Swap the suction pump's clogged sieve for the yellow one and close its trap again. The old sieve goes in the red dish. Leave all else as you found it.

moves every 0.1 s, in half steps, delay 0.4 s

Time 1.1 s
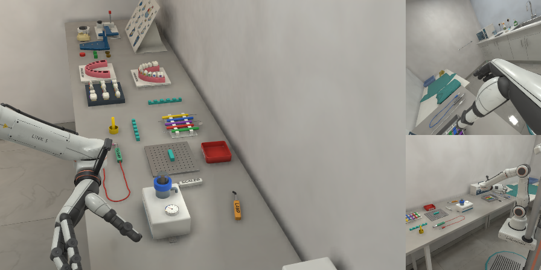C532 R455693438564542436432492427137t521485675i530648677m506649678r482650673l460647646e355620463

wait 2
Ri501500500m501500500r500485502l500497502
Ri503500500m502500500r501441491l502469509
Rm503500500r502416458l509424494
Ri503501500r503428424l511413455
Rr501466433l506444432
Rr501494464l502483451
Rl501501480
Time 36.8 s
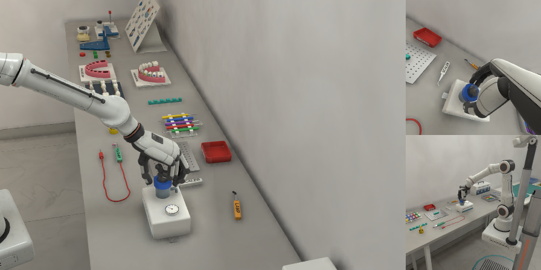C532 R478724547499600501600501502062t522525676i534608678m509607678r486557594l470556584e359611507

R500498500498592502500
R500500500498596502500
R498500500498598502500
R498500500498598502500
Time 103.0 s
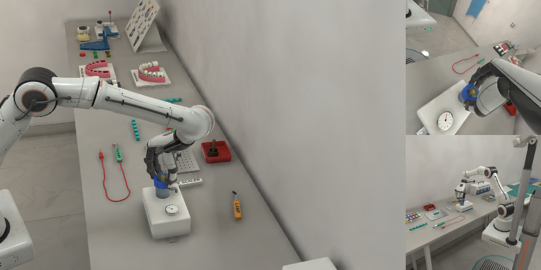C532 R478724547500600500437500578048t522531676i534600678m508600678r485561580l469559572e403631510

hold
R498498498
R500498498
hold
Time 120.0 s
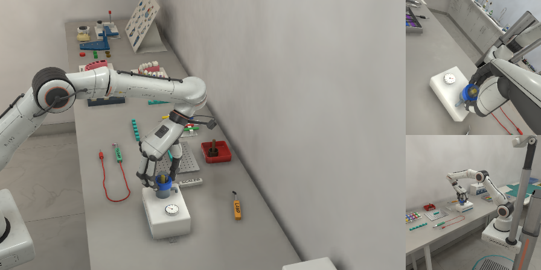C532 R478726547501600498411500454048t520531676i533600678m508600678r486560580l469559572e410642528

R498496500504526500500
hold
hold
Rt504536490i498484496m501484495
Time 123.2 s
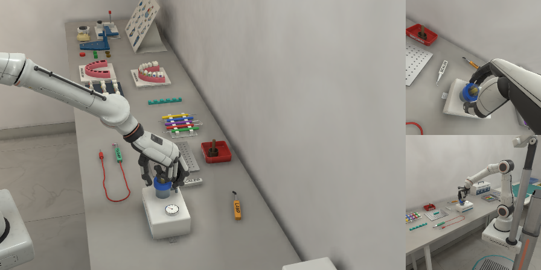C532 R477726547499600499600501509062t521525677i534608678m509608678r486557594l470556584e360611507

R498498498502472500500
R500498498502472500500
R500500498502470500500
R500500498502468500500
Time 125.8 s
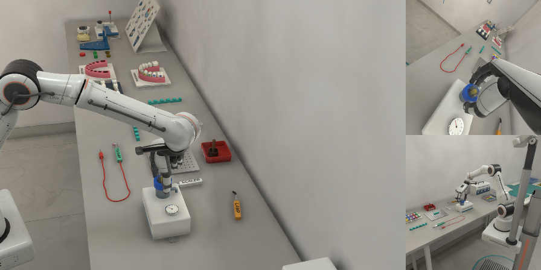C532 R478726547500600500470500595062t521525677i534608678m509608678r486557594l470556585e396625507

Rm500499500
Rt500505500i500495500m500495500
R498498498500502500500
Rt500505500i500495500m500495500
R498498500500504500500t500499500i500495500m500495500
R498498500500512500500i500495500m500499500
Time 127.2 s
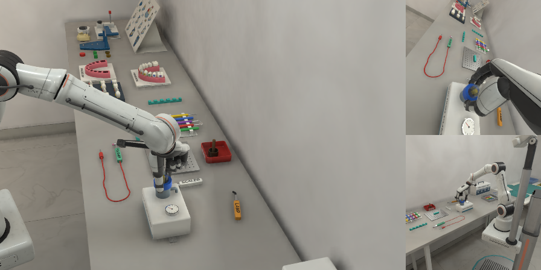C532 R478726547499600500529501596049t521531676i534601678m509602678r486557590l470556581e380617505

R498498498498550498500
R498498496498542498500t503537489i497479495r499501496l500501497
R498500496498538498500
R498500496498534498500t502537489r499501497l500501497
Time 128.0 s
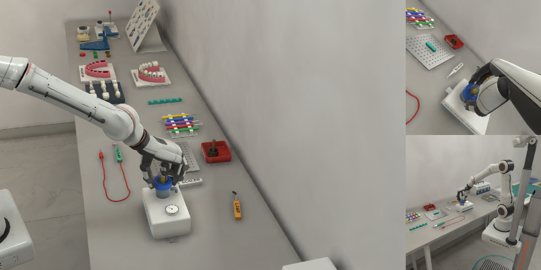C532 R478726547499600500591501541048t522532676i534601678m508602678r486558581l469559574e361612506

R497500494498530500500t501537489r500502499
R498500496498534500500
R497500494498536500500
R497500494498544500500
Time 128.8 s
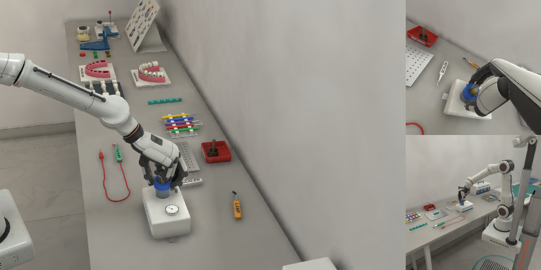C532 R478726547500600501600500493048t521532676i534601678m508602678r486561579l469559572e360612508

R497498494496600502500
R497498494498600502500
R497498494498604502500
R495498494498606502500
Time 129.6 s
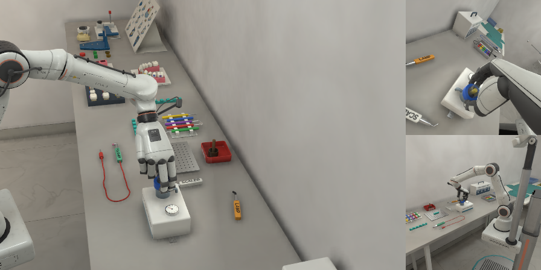C532 R478726547502600501513500401048t522531677i534600678m508601678r486561579l469559572e385623527

R496498498502606504500
R496498498504604502500
R496498498502602502500
R496496500502594502500
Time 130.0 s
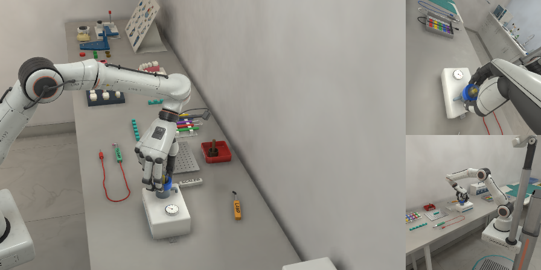C532 R478727547501600499438500422048t520531677i535599678m508601678r486561579l469559572e403637531

R496496500504574502500
R496496500504552500500
R496496500502526500500
R496496502502508500500
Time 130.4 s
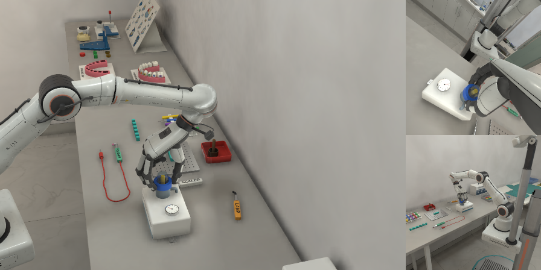C532 R478727546500600498401500487048t519531676i535599678m509601678r486561579l469559572e413644525

R496496502
hold
R496496502502498500500t503526494i498488497m500487496
Rt501506499i499497499m500497499
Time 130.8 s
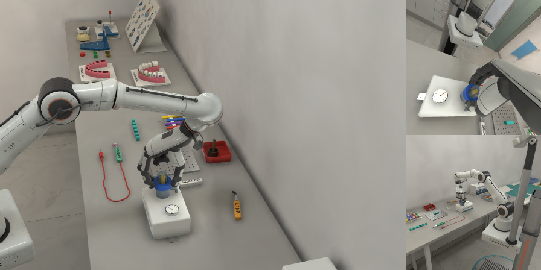C532 R478727546500600499401500511048t518531676i535599678m509601678r486561579l469559572e413643521

Rt500499500i500501500m500501500
R496496500500498500500t499499500i500501500m500502500
R498496500500492500500t499499500i500502500m500502500
R498498502500480500500t499499500i500503500m500502500
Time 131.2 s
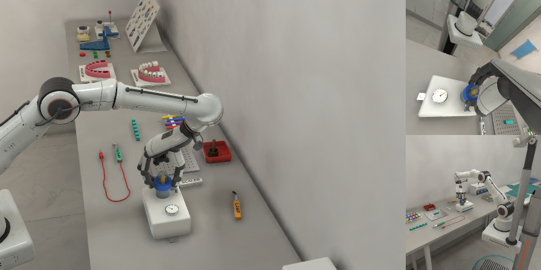C532 R478727546500600500401500510049t519530676i535599678m509601678r486561579l469559572e413643521

R498500500500462500500t500495500i500507500m500506500r500499502l500499502
R498500498500434500500t502495500i499506500m500504500r500495505l501496504
R498498500500410500500t502498500r500497508l501497507
R498498500498400498500t502501500i499501500r500499505l501499504
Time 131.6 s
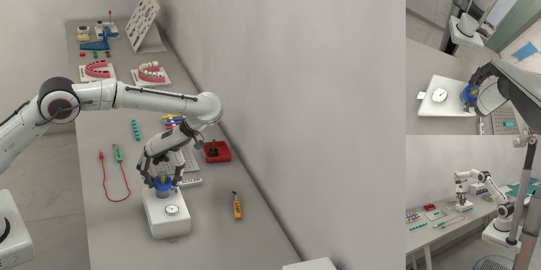C532 R478726547500600500400500503055t519527677i535602678m509604678r486561579l469559572e413643522

R498498498498396498500r500500504l501500503
R498498498498396500500r500500503l500500502
R498498498496394500500l500500502
R498496498496396498500r500500503l500500502
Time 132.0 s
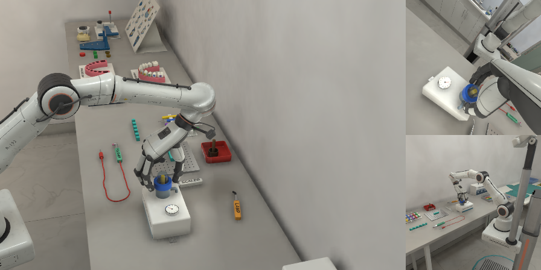C532 R478727547500600501417501444063t520524677i534608678m509608678r486557587l469556579e408641529

R498496500498396498500r500500503l501500502
R498496498500396498500r500500503l501500502
R498498498500398498500r500500503l501500503
R496498500500398498500
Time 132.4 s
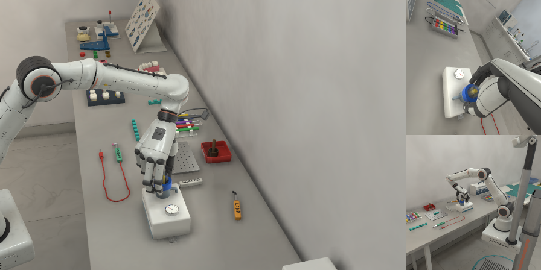C532 R478727547499600500481500402062t521525677i534608678m509608678r486557590l469556581e394629530

R496498500500400498500
R498498498502404498500
R498498498502406498500
R496496498502418498500
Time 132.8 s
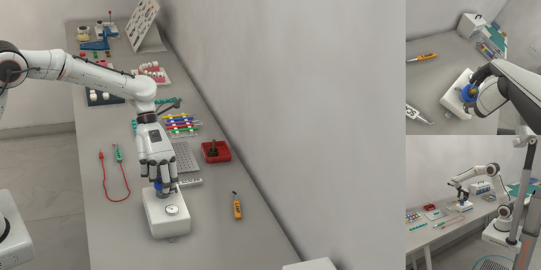C532 R478727547498600500557501418062t521525677i534608678m509608678r486557593l470556584e376617521

R496496498504430498500
R498498498504442498500
R500498498504454498500
R500496498502462498500
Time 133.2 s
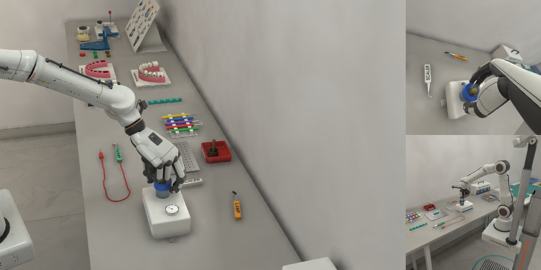C532 R477727547498600499596501473062t521525677i534608678m509608678r486557594l470556584e363612511

R500496498502468498500
R500498498502470500500
R500498498502472500500
R502498498502474500500
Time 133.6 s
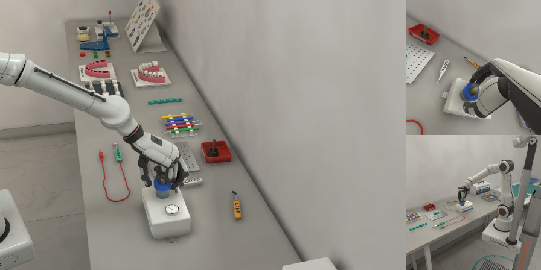C532 R477727547499600499599501511062t521525677i534608678m509608678r486557594l470556584e360611507

R500498498502474500500
R500498498502474500500
R500498498502470500500
R498498500502466500500
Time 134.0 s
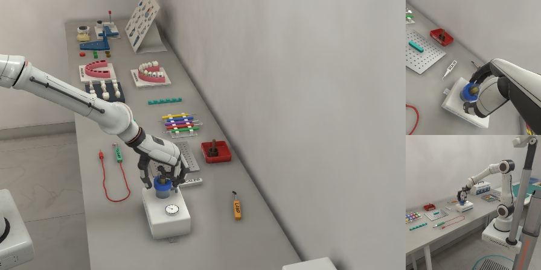C532 R477726547500600499595501533062t521525677i534608678m509608678r486557594l470556584e360611506

R498498500500460500500
R500498500500456500500
R500500498502450502500
R500498498502442502500
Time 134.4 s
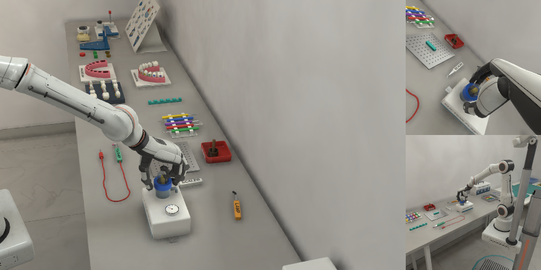C532 R477726547500600499585500553062t521525677i534608678m509608678r486557594l470556584e363612506

R500500498500428502500
R500500498500418502500
R500500496500408502500
R500500496500410502500
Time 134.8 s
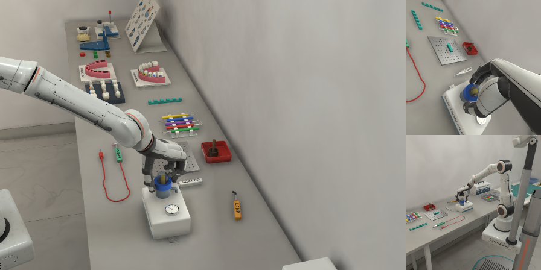C532 R477726547500600499558500581062t521525677i534608678m509608678r486557594l470556584e371614505

R498500496500422504500
R498500498498444504500
R498502498498472504500
hold
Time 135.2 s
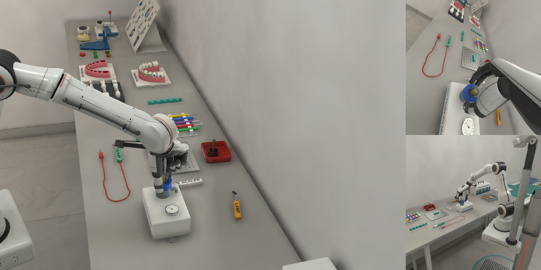C532 R478726547502600500496500600062t521525677i534608678m509608678r486557594l470556584e388621506

hold
hold
R498498498t500505500i500495500m500495500
Rm500494500
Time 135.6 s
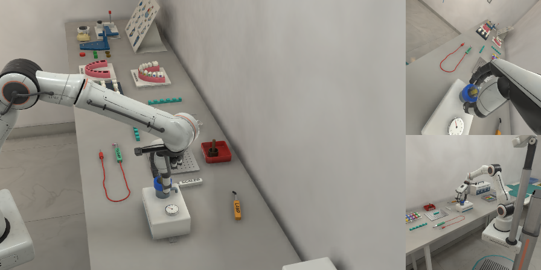C532 R478727547500600500470500595062t521525677i534608678m509608678r486557594l470556584e396625507

R498498498500502500500t500505500i500495500m500494500
R498498498500504500500t500499500i500495500m500494500
R498498498500512498500t500499500i500495500m500499500
R498498498500524498500t501507499i500497500m500496499
R498498498500556500500t502523495i499492498m500490496r499500497l500500497
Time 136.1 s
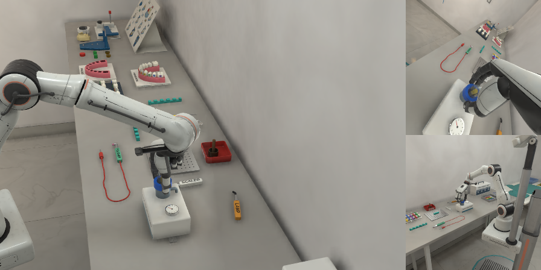C532 R478726547500600500471500596054t521528677i534604678m509604678r486557594l470556584e396625507

R498500498500586500500t503536491i498484496m500483494r500500496l501500496
R496498498500594498500t503538489i498481495m499481493r500500496
R496498498500592496500t503538489i497480495m499480493r500500496l501501496
R496498498500582496500t504538489r500500496
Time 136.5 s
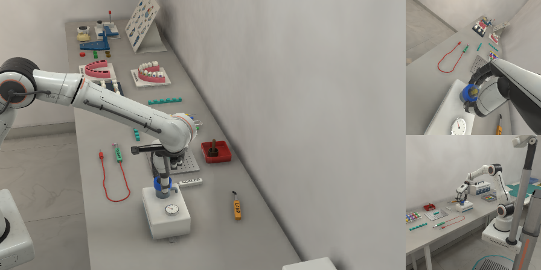C532 R478726547500600500485500599052t521529677i534601678m509602679r486557594l470556584e390622506

R496498498500570496500r500500496l501501497
R498498498500560498500r500501496l500501497
R498500496500552498500
R498500496498544498500r499501496l500501497
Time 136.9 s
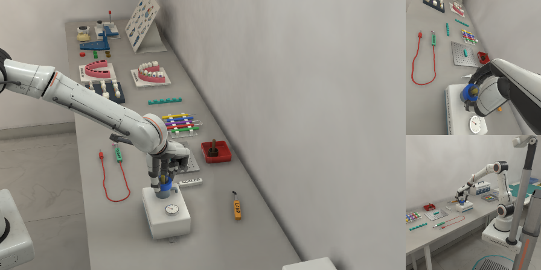C532 R478727547499600500552501586049t521531676i534601678m508602678r486557588l470556579e372614505

R496498496498536498500
R496498496498532498500t502537489i498480495r499501497l500501497
R498500496498530498500
R498500496498528500500r500502498l500501498
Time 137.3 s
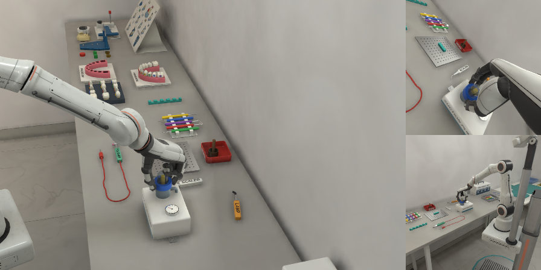C532 R478727547499600501583501556049t522532676i534601678m508602678r486558584l470558576e363612506

R498498496498528500500
R498498496500528500500
R496498496500528500500r499502499
R496498496498530500500
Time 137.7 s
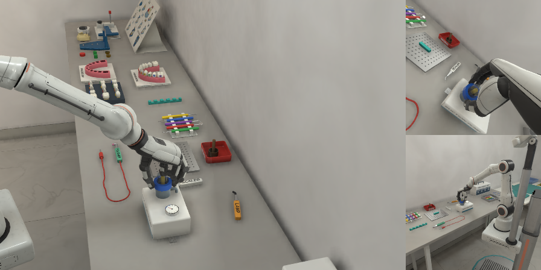C532 R478727547500600500594500534049t522532676i534601678m508602678r486558581l469559573e361612506

R498498496498536500500
R498500496498544500500
R498498496498550500500
R497498494498564500500
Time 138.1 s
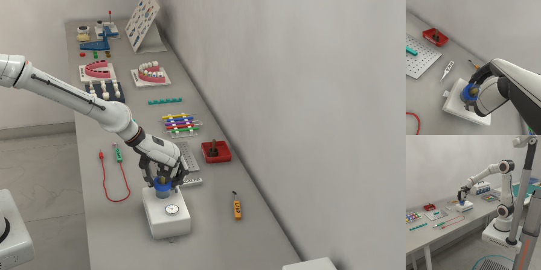C532 R478727547499600501599501513049t522532676i534601678m508602678r486560579l469559572e360611507

R497498494498580500500
R497498494498592500500
R498498496498596500500t500537489m500481494
R498496496498598502500
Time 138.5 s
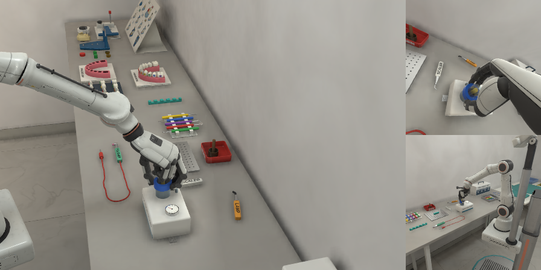C532 R478727547499600501598501479049t522532676i535601678m508601678r485561579l469559572e363612510

R498496496498600504500
R498496496498604504500
R498496496498606502500
R498496496500604502500
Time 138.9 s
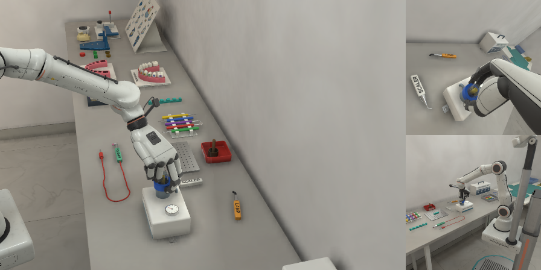C532 R478727547501600501560500420049t523531676i535601678m509601678r485561579l469559572e376617521

R498496496500602502500
R498496496502596504500
R496496496502582502500
R494496499502560502500
